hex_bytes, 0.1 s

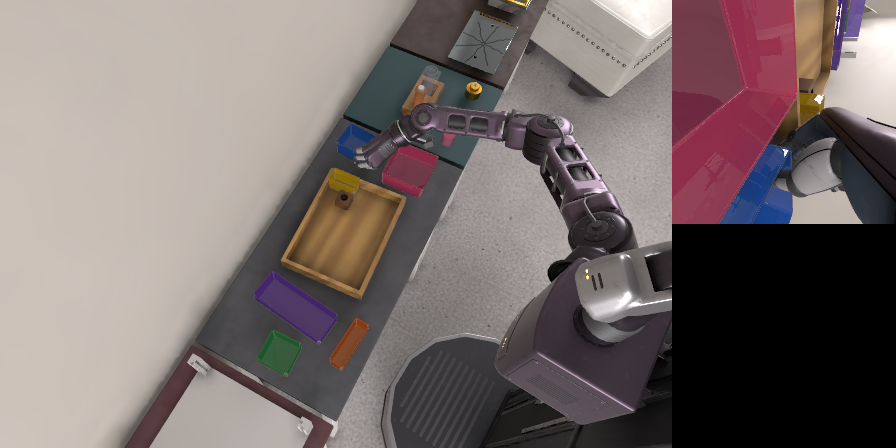R 58 1108 726, -60 69 39, -49 7 -87, 0, tips 13 32 105, 20 45 106, 5 44 106, -8 34 55, -18 33 50. Base. Camera 1143, 0 90 44, 100 0 0

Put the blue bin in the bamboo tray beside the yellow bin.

7AA7FE79E800800800FFF81989A78D7E67B97CE7F17BF7C7800800800800800800800800800
